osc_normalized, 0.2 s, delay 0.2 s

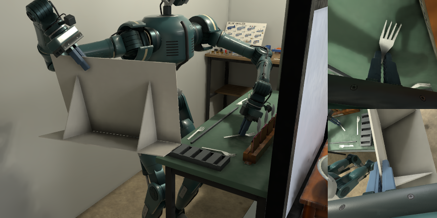R 259 -557 392, 37 46 -81, 47 -84 -26, 3. L 432 68 23, -18 -31 -93, 86 -52 1, 6. Base. Camera 1196 -1065 623, -70 62 -34, 67 74 -1

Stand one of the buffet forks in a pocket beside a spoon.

[0.000, 0.000, 0.000, 0.000, 0.000, 0.000, 1.00, 0.005, 0.017, 0.084, 0.111, -0.154, -0.121, 1.00, 0.000, 0.000, 0.000]
